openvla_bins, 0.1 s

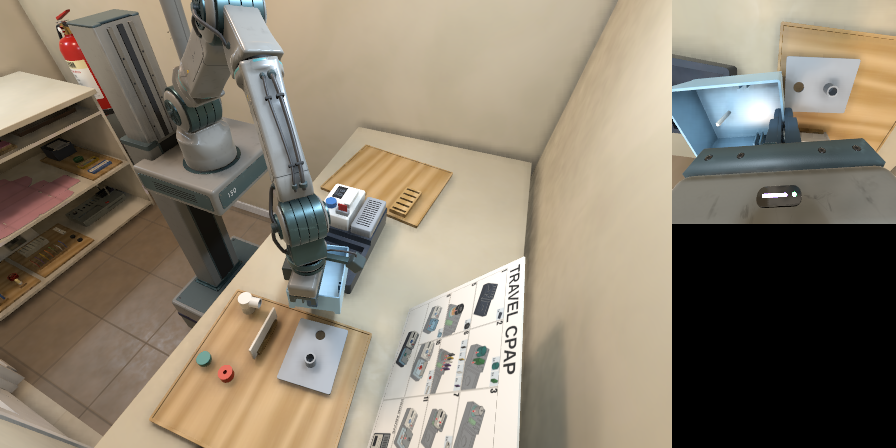R -46 151 657, 2 70 71, -16 70 -69, 2. Base. Camera 679, -2 -70 -71

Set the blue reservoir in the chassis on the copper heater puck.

135 120 135 128 111 110 0 128 128 128
